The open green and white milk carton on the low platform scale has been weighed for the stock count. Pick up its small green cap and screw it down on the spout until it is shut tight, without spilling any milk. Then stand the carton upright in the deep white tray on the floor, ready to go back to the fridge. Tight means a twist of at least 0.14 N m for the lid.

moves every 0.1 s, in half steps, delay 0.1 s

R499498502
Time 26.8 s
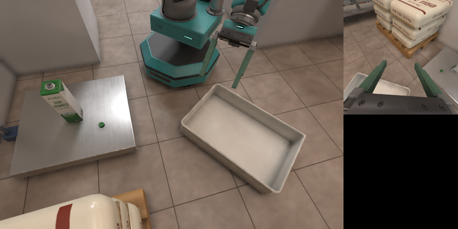C559 R533589328466564431411503546080e547495411

R489500502501502498500
R473504503501504496500
R446512505503510492500
R417518508505516486500
R396520510507520483500e425494477
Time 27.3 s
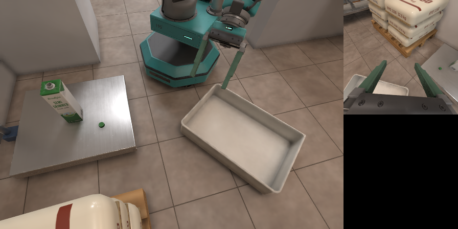C559 R524591328465567434414506551080e544495411

R384522512507522483500e409494472
R382524512507524483500e405496470
R381524514509524484500e403500470
R381524514508526486500e395502475
R382524512508526486500
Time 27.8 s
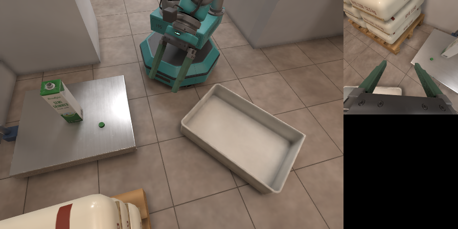C559 R492598332463577447429514569080e521494404

R382522512507526488500
R382522512506526489500
R383524513507528490500
R383524513507528490500e386528493
R386522513506526492500e395530497
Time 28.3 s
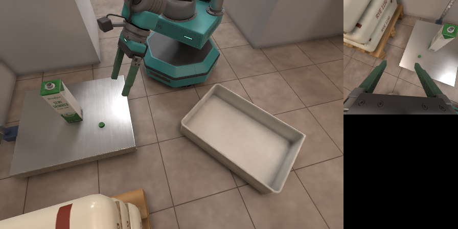C559 R460605335462585463451516586080e488497400

R393520511505526494500e415530497
R414516509505522496500e440526493
R442510507503514500500e465518494
R472504504500508500500
hold
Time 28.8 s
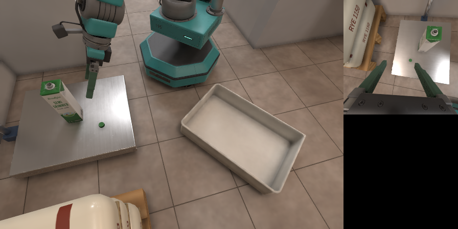C559 R436610338461588474469514594080e466505400

R498498499
hold
hold
hold
R499496502
R500494500
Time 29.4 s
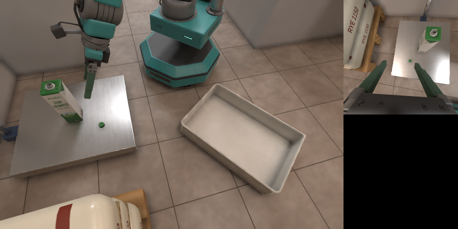C559 R436610338460588474470514594080e465505400

hold
hold
R499500502500500500470
R495512504502500497500
R491528506505500494500
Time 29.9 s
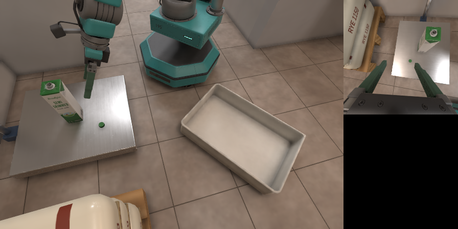C559 R436610338461588474470514594078e465505400

R484554508509500487500
R479578512513500482500
R477594515514500478500
R473596513514498478500
R475600514515498476500
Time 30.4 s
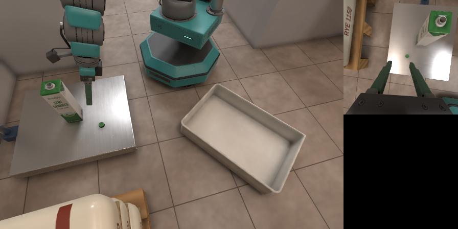C559 R430629340476596484472509595050e453518397

R475600514515500479500
R477600515514500481500e481578449
R479600512512500484500e485570437
R481602509509500487500e487574436
R486600505507500490500
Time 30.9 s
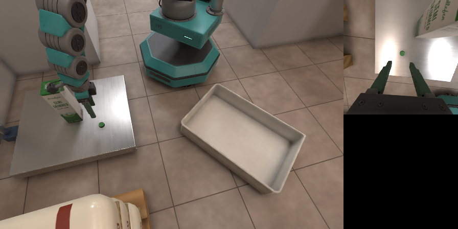C559 R424657344496600497472502596050e444540386

R495598504505500496500
R497590500502500501500
R502568501
R500542500
R500518497
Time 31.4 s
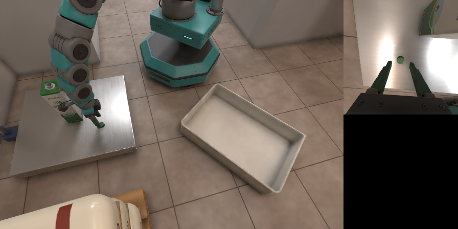C559 R422680345500600501472499596050e444560375

hold
R502500501
hold
hold
hold
R500514503
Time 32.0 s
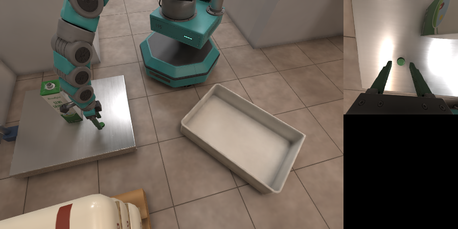C559 R422682345499600500472500596050e444562374

R500528503
R500526503
R500514500
R498504499
R498500499
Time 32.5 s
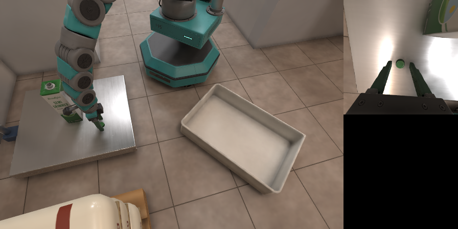C559 R422687345500600501472499596050e444566372

hold
R500498500500500500460
R500498500500500500460
R500498500500500500460
R500498500500500500460
R500498500498500499463
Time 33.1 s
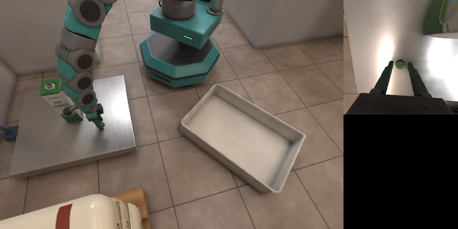C559 R422687345500600501472499596036e444566372

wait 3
R500498500
hold
hold
R496484502
R492464504
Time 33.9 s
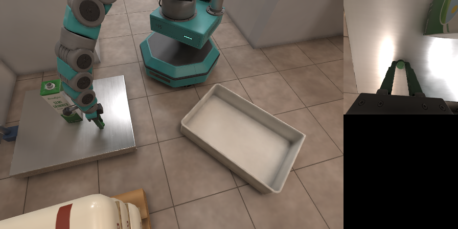C559 R422687345500600500472500596026e444566372

R486436505500500500500e496458522
R481416509
R477402511
R474396511
R474394511
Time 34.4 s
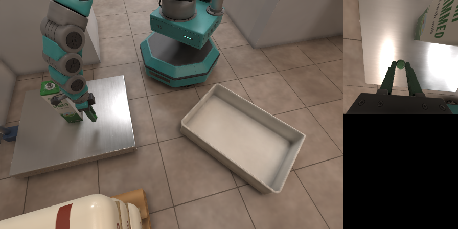C559 R418669346499600499472501596026e441553380

R474396511
R476394509
R476394512
R473396513e502444521
R466398512e504452518
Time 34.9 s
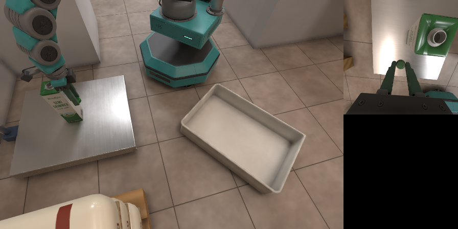C559 R410638349499600499472501596026e439529391

R453408517
R439424522503498500500
R424462526
R421500526
R444524518
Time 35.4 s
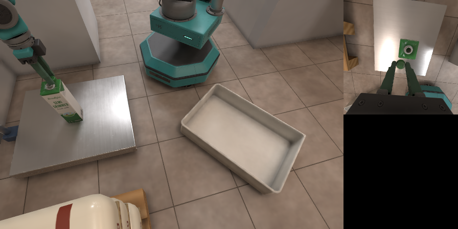C559 R396619354501600500472500596026e436524393

R473526510
R494518505
hold
hold
R500500500
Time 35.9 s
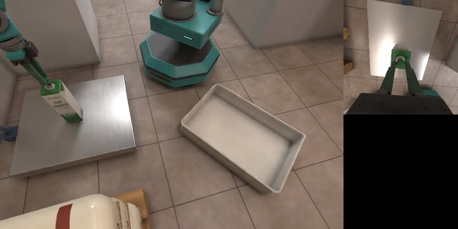C559 R389624357500600500471500596026e433529391

R500502500
R503510500500506500500
R503520500500510500500
R501520498
R500514500499502502500
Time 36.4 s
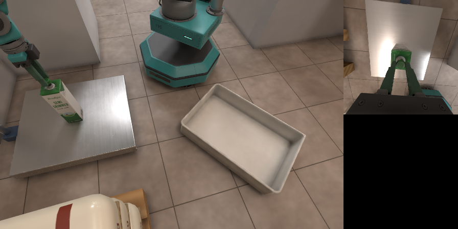C559 R389627357500600501475499597026e433531391

R500510500
R500508500
R500508500e505514494
R500506500
hold
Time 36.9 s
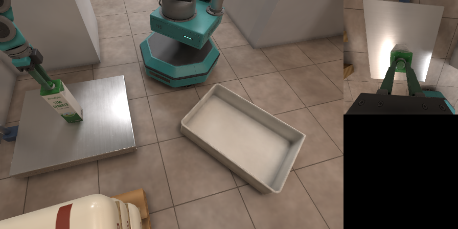C559 R389630357500600500476500597026e433533390

hold
R502504501500526500500
R502506501500556500500e500506497
R500506500500582500500
R500508500498598499500e504514495
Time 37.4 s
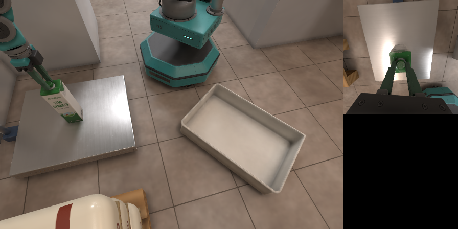C559 R389630357499600501496499600026e433534390

R500508500500606500500e501510496
R500508500500608500500e500508497
R500510500500608500500e501510498
R500510500500606500500e500508497
R499512502500606500500e498508499
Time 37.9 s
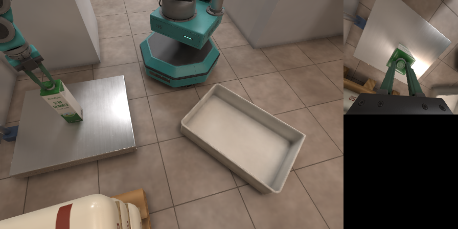C559 R389630357500600501580500560026e434535389

R499512502499608502500e495504504
R500512503499608502500e498506503
R499514502500606500500e498510499
R500514500500608500500e500510497
R499514502500608500500e496506502
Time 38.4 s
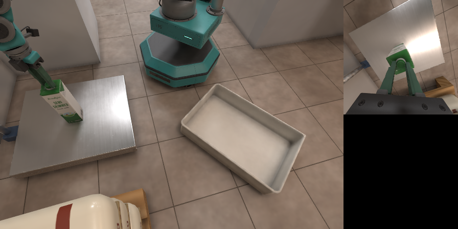C559 R389631357500600500594500465026e433535389

R499516502500606500500e496508502
R499516502500608500500e497510500
R499518502500608500500e497510500
R499518502500608500500e500512500
R499518502500608500500e500512500
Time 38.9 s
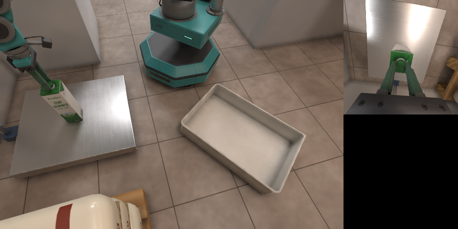C559 R389631357500600500521500402026e433535389

R499520502500606500500e496510502
R499520502500606500500e497510500
R499520502500604500500e501514498
R499520502500590500500e498512499
R499520502500574500500e500512500
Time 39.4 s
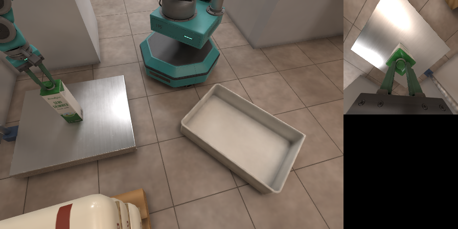C559 R389631357500600500430500429026e433535389

R499520502500558500500e496508502
R500520503500548500500e496508502
R500520503500540500500e500512500
R499520502500536500500
R499520502500534500500e498512499
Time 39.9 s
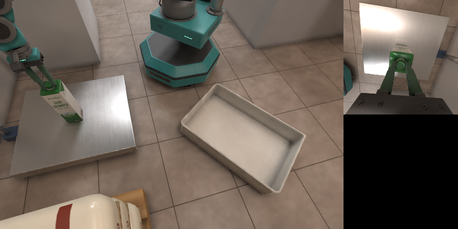C559 R389631357500600500404500473026e433535389

R500520503500532500500e493506502
R499520504500528500500e494510501
R500520503500526500500
R502520504501524498500
R502518504501522498500
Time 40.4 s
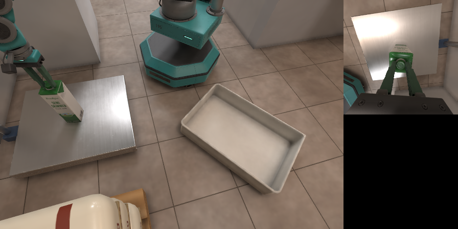C559 R389631356499600500400499499026e433535389

R500518503500514500500
hold
hold
R500510503
R500502503501504498540
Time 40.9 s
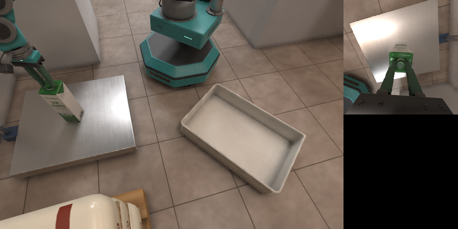C559 R389631357499600500400499507026e434536389

R500500503501502498540
R500500503500502500540
R500500503500502500540
R500498500500500500540
R500498500500500500540
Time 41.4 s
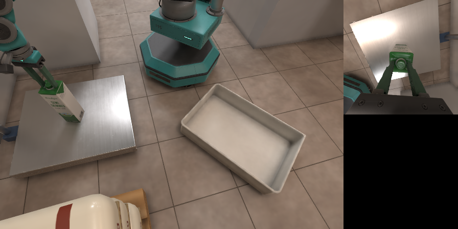C559 R389631357500600500400500509040e434536389

hold
hold
hold
hold
R500496500
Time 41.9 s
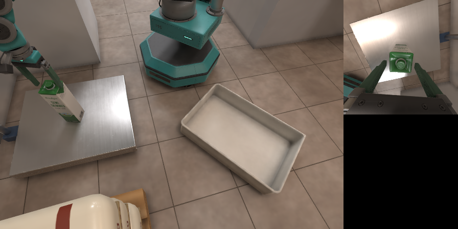C559 R389631357500600500400500509080e434536389

R499488502496500499500
R499480504490498500500e484472538
R500482510479498502500e470462577
R502488514469498502500e462468606
R501496516463496500500e458480621
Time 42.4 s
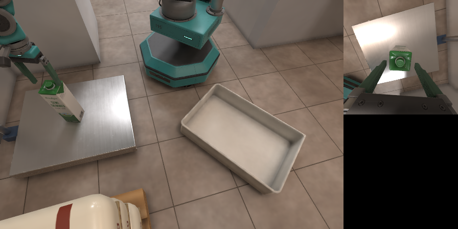C559 R389629358499600492400500508080e431530398

R501500516460496500500
R503504517460496500500
R502508514463496500500e470516602
R502506511470498500500
R502506511478498499500
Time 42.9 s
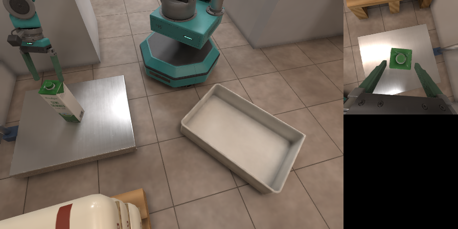C559 R389629361497592460400499505080e423529428

hold
R502500501496500499500
hold
R502500501
hold
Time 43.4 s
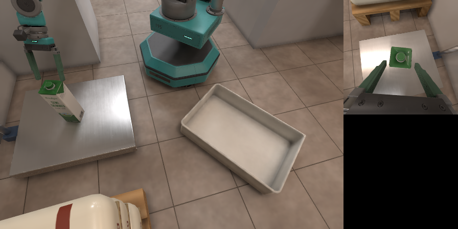C559 R389630362498587451400500504080e421533436

hold
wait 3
R502510494
R503524490
R501538481500502500500
R500546473
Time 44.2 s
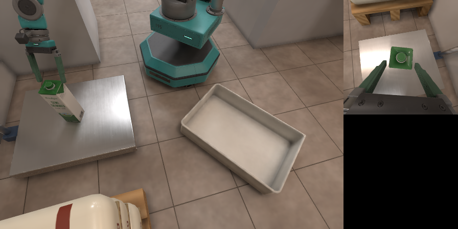C559 R389633361498587451400500504080e421535434

R499550472e480518446
R499550472e480512446
R500544480
R502528484
R500512493
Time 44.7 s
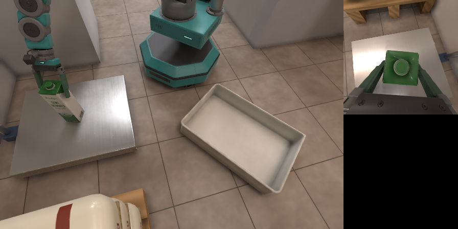C559 R389646354498587451400501505080e418542422

hold
hold
R500498500499500502460
R500498500500500500460
R502498501500500500460
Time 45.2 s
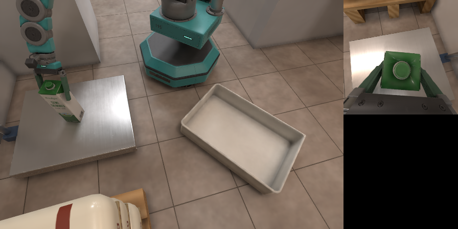C559 R389648353498587451400500505080e418544421

hold
R500496500500500500460
R500498500500500500460
R503498500500500500490
R503498500500500500490
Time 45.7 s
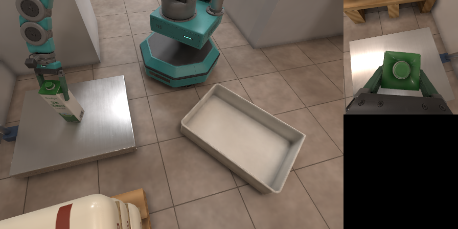C559 R389648353498587451400500505068e418543421

R502498501500500500490
R500498500
hold
hold
hold
